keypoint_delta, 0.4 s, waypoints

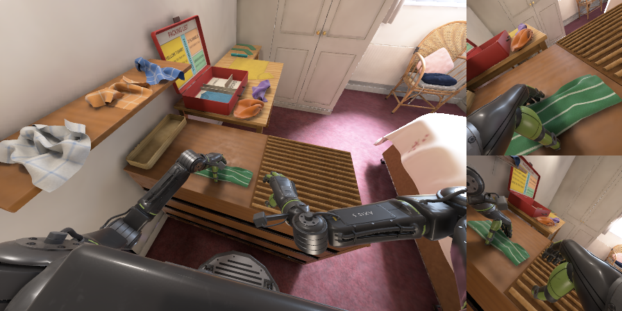R 118 498 253, -17 92 35, 5 -34 94, 60, tips 15 9 124, 21 84 125, 4 84 125, -13 85 122, -28 87 109. L -62 607 414, 19 98 -4, -31 2 -95, 91, tips 15 5 125, 21 -102 126, 4 -100 126, -13 -98 122, -28 -99 105. Base. Head 12 50. Camera 1314, 0 77 64, 100 0 0

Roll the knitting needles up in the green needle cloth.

R500500500500500500500500500t500500500i500500500m500500500r500500500 L500500500503500509497500492t500495501i500505501m501501500r500502500l500502501 B500500500 E499500
